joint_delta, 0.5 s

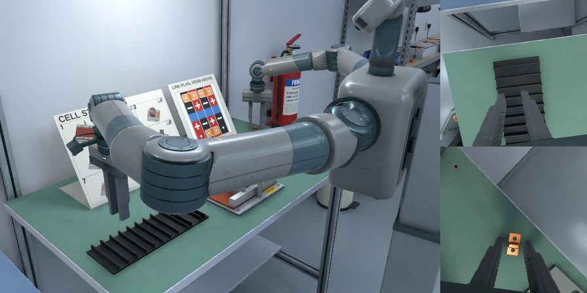R joints 95 57 -107 81 -85 78 -95, 648 -483 867, 0 0 -100, -88 -47 0, 36. L joints 116 76 -113 109 -83 90 -66, 504 498 978, 0 0 -100, 99 -14 0, 28. Torso joints 669. Base. Camera -142 1063 1510, 49 -77 -40, -84 -54 1

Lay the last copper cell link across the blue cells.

R495499500498499495499468 B500500500
